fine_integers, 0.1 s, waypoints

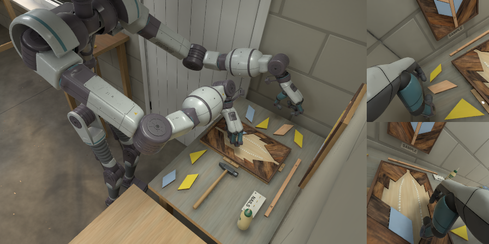R 651 134 906, 3 -3 -100, 70 -72 4, 28, tips 24 25 134, 25 91 135, 9 54 93. L 834 393 960, -1 1 -100, -99 16 1, 28, tips 24 -25 133, 25 -92 135, 8 -55 93. Base. Camera 804 -719 1897, -30 62 -73, 89 46 3
65061,13438,90563,28738,11666,237,2763,2363,2465,13379,2453,9139,13521,864,5399,9301,83420,39261,95985,-20329,23943,153,2758,2386,-2516,13347,2470,-9157,13501,840,-5472,9323,0,0,0

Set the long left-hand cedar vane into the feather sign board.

64654,8008,90671,28506,12457,150,2862,2373,2462,13381,2444,9151,13521,866,5402,9276,85337,38744,92400,-18962,24978,23,2881,2386,-2486,13396,2453,-9098,13513,911,-5469,9280,-67,31,4
